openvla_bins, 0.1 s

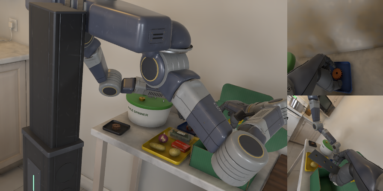R 272 101 1102, -30 66 69, -33 -75 58, 27, tips 15 25 124, 24 68 125, 6 67 125, -10 43 56, -22 41 51. L 227 144 1539, 17 93 31, -19 34 -92, 28, tips 15 -17 124, 15 -76 125, 6 -44 74, -10 -40 66, -22 -39 60. Base. Camera 1518, 12 -92 -37

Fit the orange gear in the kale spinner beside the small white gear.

128 128 128 128 128 128 32 128 128 128 128 128 128 128 128 128 128 128 128 128 128 128 128 129 128 128 128 128 58 128 127 128 128 130 128 128 128 128 128 128 128 128 128 128 128 128 128
